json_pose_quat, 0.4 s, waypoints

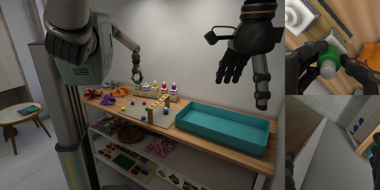R 516 -382 511, 0 0 -100, 0 100 0, 126, tips 0 -75 145, 23 74 147, 0 74 147, -23 74 147. L 216 757 134, 0 0 -100, -96 -29 0, 30, tips 0 19 143, 23 -16 145, 0 -28 147, -23 -15 145. Base. Camera 289 -753 670, -2 91 -41, 100 0 -5
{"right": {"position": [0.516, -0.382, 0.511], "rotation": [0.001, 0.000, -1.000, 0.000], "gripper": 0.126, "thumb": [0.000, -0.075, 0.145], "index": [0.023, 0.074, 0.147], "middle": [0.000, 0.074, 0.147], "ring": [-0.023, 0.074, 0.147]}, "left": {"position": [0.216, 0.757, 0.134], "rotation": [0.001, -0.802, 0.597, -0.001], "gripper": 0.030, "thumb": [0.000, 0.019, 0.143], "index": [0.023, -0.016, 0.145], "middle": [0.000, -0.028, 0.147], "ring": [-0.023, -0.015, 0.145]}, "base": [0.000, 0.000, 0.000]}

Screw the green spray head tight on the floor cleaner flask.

{"right": {"position": [0.516, -0.383, 0.511], "rotation": [0.000, 0.000, -1.000, 0.000]}, "left": {"position": [0.216, 0.760, 0.134], "rotation": [0.000, -0.478, 0.878, -0.003], "gripper": 0.015, "thumb": [0.000, 0.016, 0.143], "index": [0.023, -0.017, 0.145], "middle": [0.000, -0.017, 0.145], "ring": [-0.023, -0.018, 0.146]}}
